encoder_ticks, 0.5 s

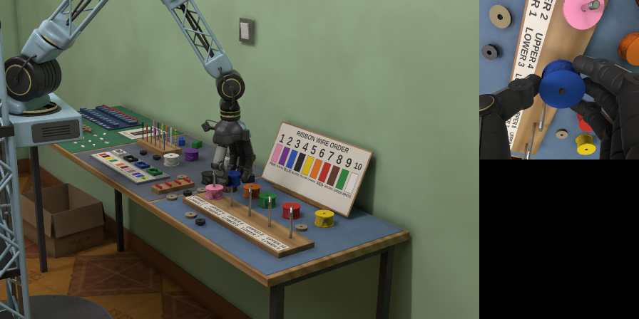R joints 48 38 14 113 -15 30 -47, 552 -353 121, 2 1 -100, 91 42 2, 47, tips 0 -33 176, 30 25 177, 0 37 179, -30 25 177. Torso joints 523. Base. Camera -384 -2140 821, 45 84 -31, 88 -47 1
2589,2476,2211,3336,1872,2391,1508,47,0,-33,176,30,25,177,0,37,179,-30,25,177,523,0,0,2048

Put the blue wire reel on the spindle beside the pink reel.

2566,2543,2181,3332,1852,2324,1525,32,0,-23,173,30,24,177,0,23,176,-30,24,177,523,0,0,2048
